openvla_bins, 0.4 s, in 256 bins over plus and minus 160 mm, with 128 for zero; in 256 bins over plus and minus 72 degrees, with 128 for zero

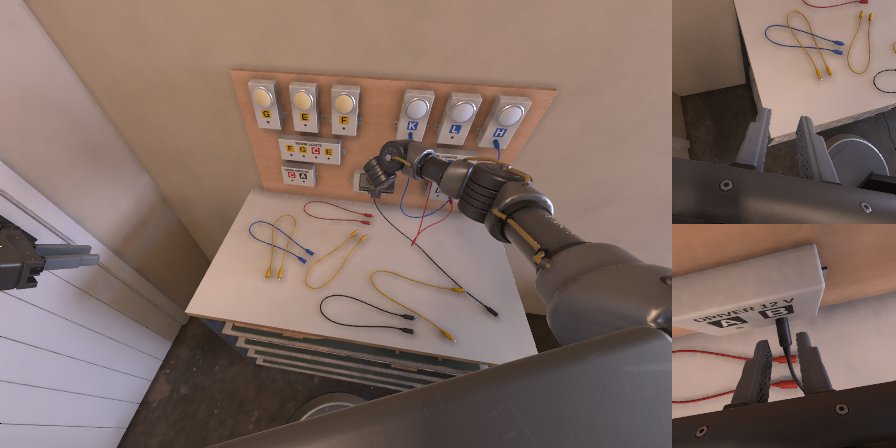R 138 -117 899, 8 12 99, 99 11 -10, 25. L -477 59 483, 39 6 92, 82 44 -37, 25. Base. Head -13 50. Camera 745, 0 -64 -77

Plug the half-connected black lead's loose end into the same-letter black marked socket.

116 173 62 128 101 94 57 128 128 128 128 128 128 59 128 128 128 128 128
